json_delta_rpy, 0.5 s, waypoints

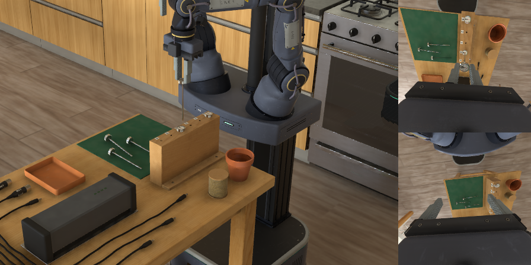R 301 -69 1221, 0 0 -100, 0 100 0, 110. L 473 125 1131, 0 0 -100, -2 100 0, 24. Camera 1716 1326 1928, -64 -59 -49, -68 73 2

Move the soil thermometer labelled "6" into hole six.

{"right": {"position": {"x": 0.7, "y": 0.0, "z": -0.1}}, "left": {"position": {"x": 88.1, "y": 2.6, "z": -13.4}, "rotation": {"roll": 0.1, "pitch": -0.2, "yaw": 0.0}, "grip": 0.00}}
